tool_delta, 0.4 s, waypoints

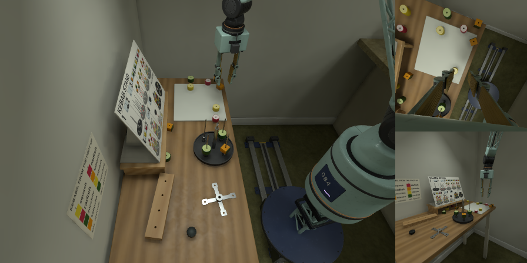R 163 691 912, 0 100 -2, 97 1 26, 48. Base. Camera 874, 4 77 64, 100 -5 0

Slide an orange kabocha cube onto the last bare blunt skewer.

R630541573499502444500 B500500500
